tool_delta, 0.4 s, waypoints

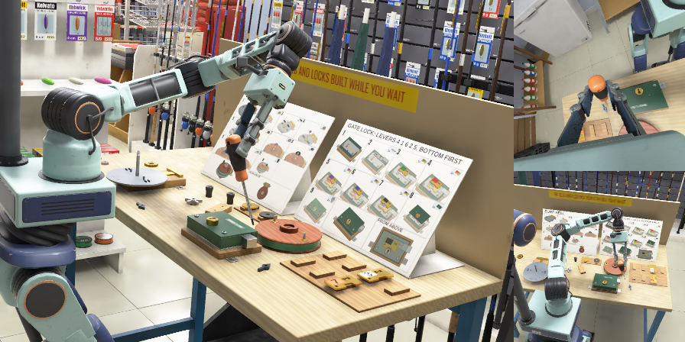R -5 361 1487, -36 79 -50, -57 24 79, 32. Base. Camera 1480, 3 27 96, 100 -9 0

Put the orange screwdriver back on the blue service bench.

R491477535497474551468 B500500500
